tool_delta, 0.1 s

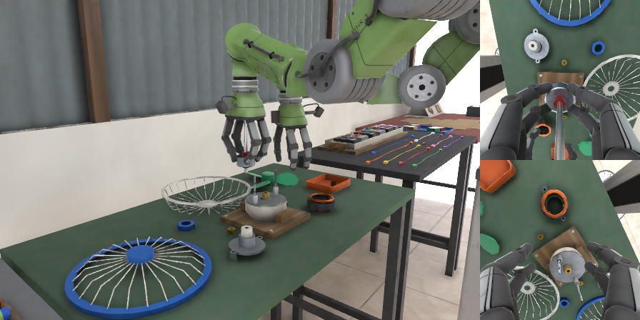R 135 231 955, 4 100 -1, 26 -2 -97, 83, tips 18 -50 147, 18 49 147, -18 49 147, -18 -49 147. L 11 195 851, 0 100 0, -74 0 67, 22, tips 19 18 146, 18 -19 146, -18 -20 146, -18 19 146. Base. Camera 1143, 0 23 97, 100 1 0

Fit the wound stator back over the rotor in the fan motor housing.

R528497517501499481501t500500500i500500500m500500500r500500500 L447501501500499500485t498479491i508530485m508531485r508470485 B500500500
